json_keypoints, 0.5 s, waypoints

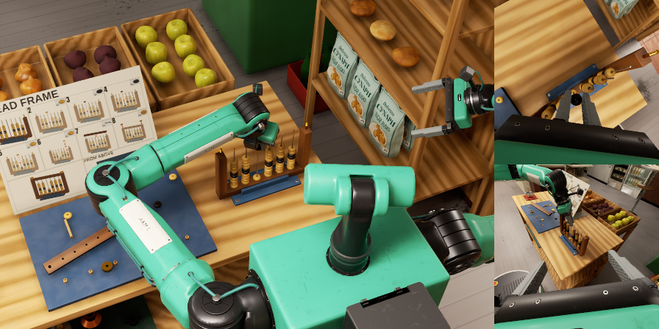R 413 -375 359, 51 70 -50, 86 -45 25, 110. L 607 -56 168, 29 -24 -93, -64 -77 0, 19. Base. Camera -590 475 1588, 61 -25 -75, -36 -93 2
{"right": {"points": [351.5, -459.0, 419.0, 357.3, -345.9, 342.9, 468.7, -404.3, 375.6]}, "left": {"points": [572.7, -27.0, 278.9, 594.8, -71.1, 167.8, 619.7, -41.0, 167.7]}, "base": [0.0, 0.0, 0.000]}

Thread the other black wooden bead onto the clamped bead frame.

{"right": {"points": [351.9, -458.2, 419.2, 357.7, -345.1, 343.0, 469.1, -403.5, 375.8]}, "left": {"points": [572.8, -27.6, 283.4, 590.3, -77.2, 172.2, 624.6, -35.4, 172.1]}, "base": [-0.2, 0.1, -0.001]}
